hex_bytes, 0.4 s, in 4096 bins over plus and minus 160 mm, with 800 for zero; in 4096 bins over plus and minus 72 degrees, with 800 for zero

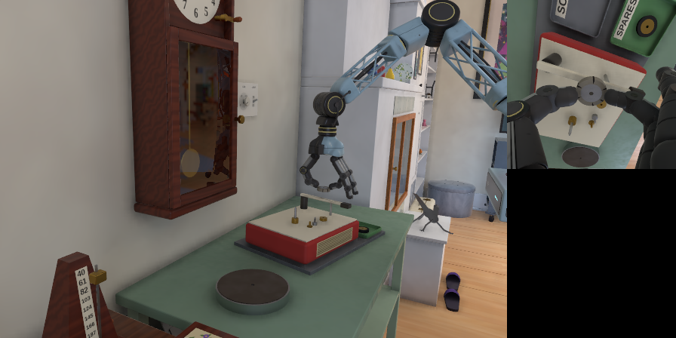R 245 304 1263, 0 100 0, 89 0 -46, 34, tips 0 -30 158, 30 97 176, 0 27 160, -30 95 177. Camera 1220, 0 19 98, 100 -2 0

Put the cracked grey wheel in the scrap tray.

C4B78A8377B080B710DFA800800800800800800800800800800800800
